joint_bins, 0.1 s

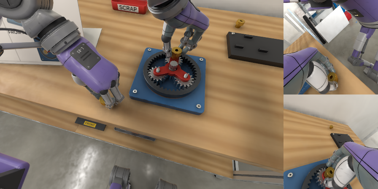R joints 155 7 -109 106 92 -99 143, 475 2 67, 1 0 -100, 64 -77 0, 28, tips 13 25 124, 24 68 125, 6 67 125, -10 43 56. L joints 144 75 -107 139 121 -60 -50, 310 145 23, 0 0 -100, 26 97 0, 20, tips 16 -28 124, 24 -63 125, 6 -63 125, -10 -43 56. Torso joints 278. Base. Head 15 60. Camera 189 18 303, 49 13 -86, 26 -96 0

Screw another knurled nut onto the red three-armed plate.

127 142 131 144 110 142 97 78 129 129 128 128 128 128 128 128 128 128 126 132 128 128 128 128 128 128 128 12 128 128 128 128 128 128 128 128 128 128 128 128 128 128 128 128 128 128
